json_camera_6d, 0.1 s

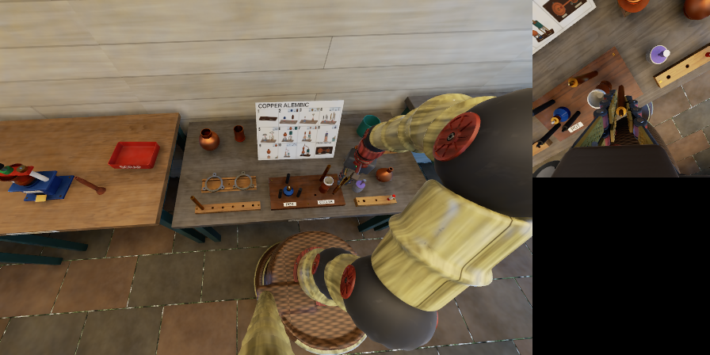R 333 11 798, 0 46 89, 90 39 -20, 14. Base. Camera 872, 0 -47 -88
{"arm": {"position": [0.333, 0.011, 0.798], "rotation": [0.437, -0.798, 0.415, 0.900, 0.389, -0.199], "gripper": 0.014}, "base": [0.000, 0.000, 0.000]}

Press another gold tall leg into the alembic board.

{"arm": {"position": [0.333, 0.014, 0.802], "rotation": [0.437, -0.798, 0.415, 0.900, 0.389, -0.199], "gripper": 0.000}, "base": [0.000, 0.000, 0.000]}
